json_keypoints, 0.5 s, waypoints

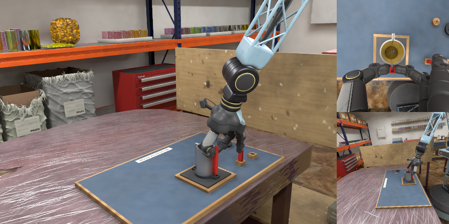R 663 206 121, 32 -8 -94, -13 -99 4, 7, tips 0 -18 157, 30 108 170, 0 13 159, -30 95 176. Base. Camera 200 962 523, 63 -72 -29, -76 -65 -3
{"arm": {"points": [624.3, 216.1, 234.4, 664.5, 219.7, 120.5, 661.0, 192.8, 121.7], "thumb": [0.0, -17.9, 156.6], "index": [30.3, 108.1, 170.2], "middle": [0.0, 12.6, 158.8], "ring": [-30.3, 95.4, 176.3]}, "base": [0.0, 0.0, 0.000]}

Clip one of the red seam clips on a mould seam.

{"arm": {"points": [627.7, 216.5, 226.6, 664.9, 216.5, 112.0, 662.3, 196.7, 112.9], "thumb": [0.0, -5.3, 149.6], "index": [30.3, 108.3, 170.4], "middle": [0.0, -7.6, 146.6], "ring": [-30.3, 95.1, 176.4]}, "base": [0.1, 0.0, 0.000]}
